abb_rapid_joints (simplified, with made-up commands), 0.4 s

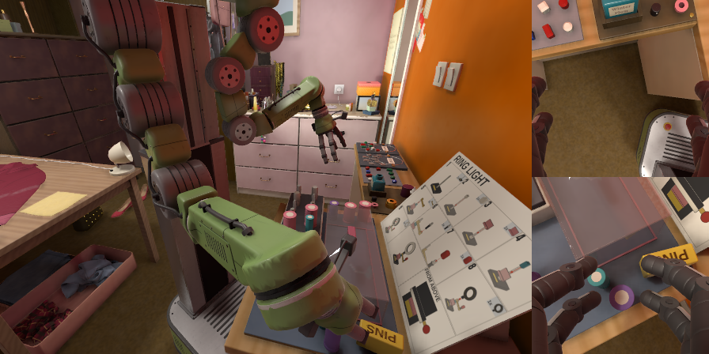R joints 13 23 4 77 90 -138 51, 551 -156 105, 1 59 -81, 100 -1 0, 38, tips 18 -27 147, 18 26 146, -18 27 146, -18 -27 147. L joints 66 -47 46 118 61 -122 84, 265 410 151, 40 12 -91, 21 -98 -4, 126, tips 18 74 147, 18 -74 147, -18 -74 147, -18 74 147. Torso joints 753. Base. Camera 640 -443 495, -58 68 -45, 77 64 -3
T_ROB_R: MoveAbsJ [12.8,23.1,4.0,76.6,90.1,-138.5,50.9], v10, fine, tool0;
T_ROB_R: g_MoveTo 37.9;
T_ROB_R: Set_thumb [18.4,-27.4,146.9];
T_ROB_R: Set_index [18.4,26.5,146.2];
T_ROB_R: Set_middle [-18.4,26.5,146.2];
T_ROB_R: Set_ring [-18.4,-27.0,146.7];
T_ROB_L: MoveAbsJ [65.7,-46.9,45.7,117.6,61.1,-122.4,84.2], v10, fine, tool0;
T_ROB_L: g_MoveTo 126.1;
T_ROB_L: Set_thumb [18.4,74.0,146.6];
T_ROB_L: Set_index [18.4,-74.1,146.5];
T_ROB_L: Set_middle [-18.4,-74.1,146.5];
T_ROB_L: Set_ring [-18.4,74.1,146.5];
Set_torso [753.4];
Set_base [0.0,0.0,0.0];

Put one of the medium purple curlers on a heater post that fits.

T_ROB_R: MoveAbsJ [12.5,24.3,1.0,73.6,84.4,-131.8,43.7], v80, fine, tool0;
T_ROB_R: g_MoveTo 38.2;
T_ROB_R: Set_thumb [18.4,-27.4,146.4];
T_ROB_R: Set_index [18.4,26.8,146.3];
T_ROB_R: Set_middle [-18.4,26.9,146.3];
T_ROB_R: Set_ring [-18.4,-27.6,146.1];
Set_base [-0.1,-0.2,0.0];
